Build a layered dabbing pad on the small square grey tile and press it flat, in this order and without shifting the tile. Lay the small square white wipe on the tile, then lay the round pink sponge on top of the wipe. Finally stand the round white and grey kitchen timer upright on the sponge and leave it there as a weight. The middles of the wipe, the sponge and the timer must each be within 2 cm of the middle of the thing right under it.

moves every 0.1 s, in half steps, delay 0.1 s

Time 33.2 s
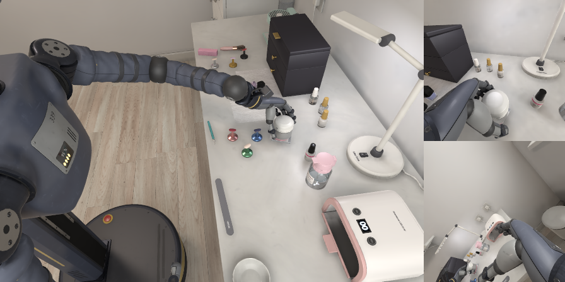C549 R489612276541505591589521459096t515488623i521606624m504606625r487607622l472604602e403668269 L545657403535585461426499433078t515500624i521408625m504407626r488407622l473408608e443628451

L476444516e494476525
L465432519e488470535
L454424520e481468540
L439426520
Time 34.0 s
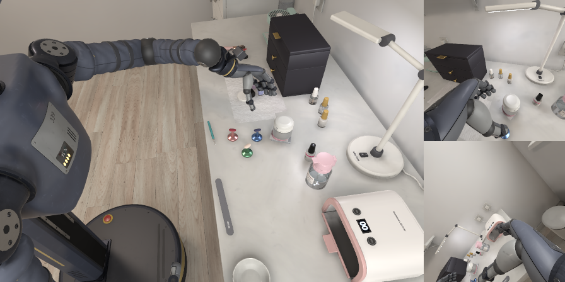C549 R489612276541505591589521459096t515488623i521606624m504606625r487607622l472604602e403668269 L525631410535585461426500433077t515499624i521408625m504407626r488407622l473408608e434618465

L453486502
L474494501
hold
hold
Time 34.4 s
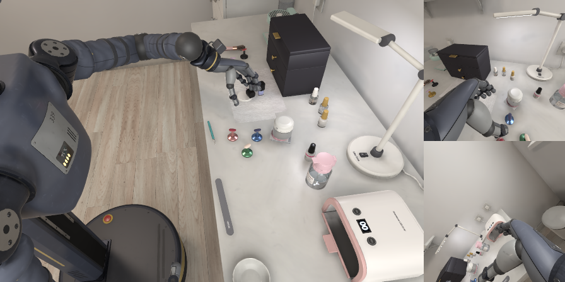C549 R489612276541505591589521459096t515488623i521606624m504606625r487607622l472604602e403668269 L515628411535585461426500433077t515499624i521408625m504407626r488407622l473408608e429616469

hold
hold
hold
hold
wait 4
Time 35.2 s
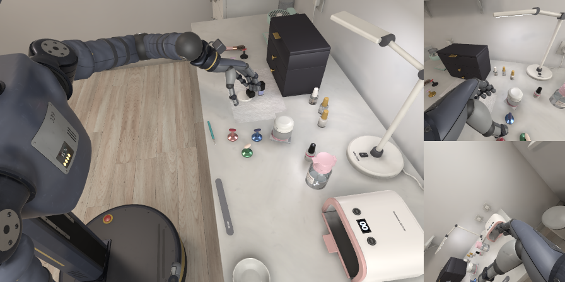C549 R489612276541505591589521459096t515488623i521606624m504606625r487607622l472604602e403668269 L515628411535585461426499433077t515499624i521408625m504407626r488407622l473408608e429616469

hold
hold
hold
hold
